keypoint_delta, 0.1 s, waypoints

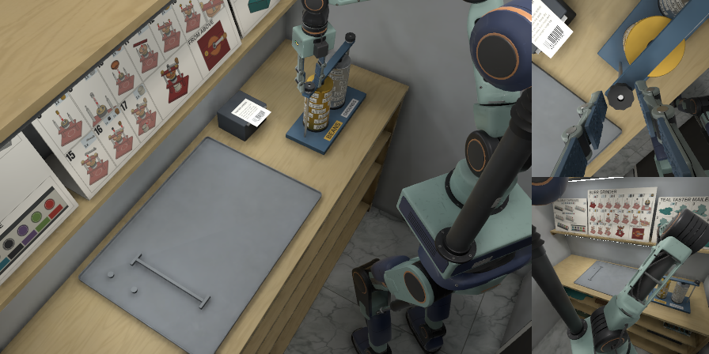R 120 998 1057, 0 100 0, 91 0 42, 39. Base. Camera 1252, 0 81 59, 100 0 0

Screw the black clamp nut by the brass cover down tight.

R500500500513500506489500494 B501500500
